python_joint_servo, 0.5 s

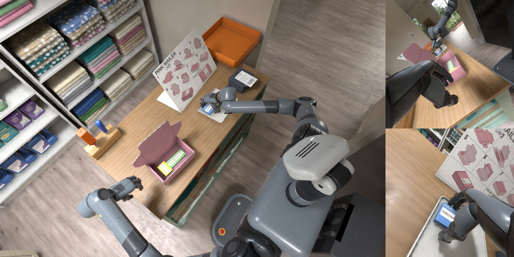R joints 10 59 -29 104 34 -52 39, 577 -349 883, 0 0 -100, 100 -1 0, 70, tips 17 4 123, 27 90 125, 6 90 125, -16 90 121. L joints 32 43 -8 85 92 -100 -70, 562 268 991, 0 -12 -99, 9 99 -12, 34, tips 17 -21 124, 26 -72 125, 6 -72 124, -15 -72 121. Torso joints 721. Base. Camera 181 250 1970, 32 -35 -88, -80 -59 -6
right.servo_j([0.179, 1.038, -0.499, 1.821, 0.594, -0.911, 0.685])
right.gripper.move(0.070)
right.move_thumb(0.017, 0.004, 0.123)
right.move_index(0.027, 0.090, 0.125)
right.move_middle(0.006, 0.090, 0.125)
right.move_ring(-0.016, 0.090, 0.121)
left.servo_j([0.551, 0.758, -0.134, 1.491, 1.602, -1.747, -1.230])
left.gripper.move(0.034)
left.move_thumb(0.017, -0.021, 0.124)
left.move_index(0.026, -0.072, 0.125)
left.move_middle(0.006, -0.072, 0.124)
left.move_ring(-0.015, -0.072, 0.121)
torso.move(0.721)
base.move(0.000, 0.000, 0.000)

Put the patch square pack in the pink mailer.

right.servo_j([0.192, 1.020, -0.512, 1.793, 0.587, -0.900, 0.679])
right.move_thumb(0.016, 0.004, 0.123)
right.move_index(0.028, 0.090, 0.125)
right.move_middle(0.006, 0.090, 0.124)
right.move_ring(-0.017, 0.090, 0.121)
left.servo_j([0.554, 0.757, -0.136, 1.487, 1.601, -1.747, -1.231])
left.move_ring(-0.015, -0.073, 0.121)
